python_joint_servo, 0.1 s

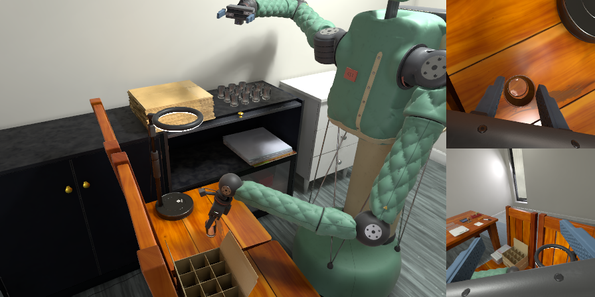R joints 76 120 -58 143 -12 18 -65, 463 -407 1254, 74 66 -7, 67 -74 10, 110. L joints 29 11 -53 90 -155 76 10, 727 -131 530, 29 -27 -92, -69 -73 0, 47. Torso joints 584. Camera 1193 805 1454, -43 -76 -49, -87 49 0
right.servo_j([1.318, 2.089, -1.019, 2.496, -0.203, 0.316, -1.134])
right.gripper.move(0.110)
left.servo_j([0.507, 0.189, -0.932, 1.576, -2.697, 1.329, 0.172])
left.gripper.move(0.047)
torso.move(0.584)

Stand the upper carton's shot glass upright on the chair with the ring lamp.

left.servo_j([0.505, 0.189, -0.933, 1.570, -2.698, 1.322, 0.171])
left.gripper.move(0.044)
